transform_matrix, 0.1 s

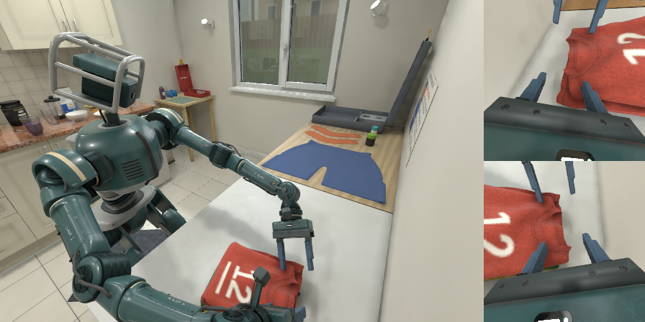R 685 -224 921, 31 68 -67, 91 1 42, 68. L 690 -91 904, 29 -74 -61, -91 -1 -42, 68. Base. Camera 709 -494 1460, -34 80 -49, 93 37 -3
right matrix: -0.295 0.905 0.306 0.685 0.737 0.012 0.676 -0.224 0.608 0.425 -0.671 0.921; gripper: 0.068
left matrix: -0.301 -0.907 0.294 0.690 -0.677 -0.014 -0.736 -0.091 0.671 -0.421 -0.610 0.904; gripper: 0.068
base: 0.000 0.000 0.000

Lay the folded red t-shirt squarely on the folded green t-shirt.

right matrix: -0.310 0.895 0.321 0.688 0.733 0.010 0.680 -0.224 0.605 0.446 -0.659 0.924
left matrix: -0.317 -0.896 0.309 0.695 -0.676 -0.015 -0.737 -0.092 0.665 -0.443 -0.601 0.908
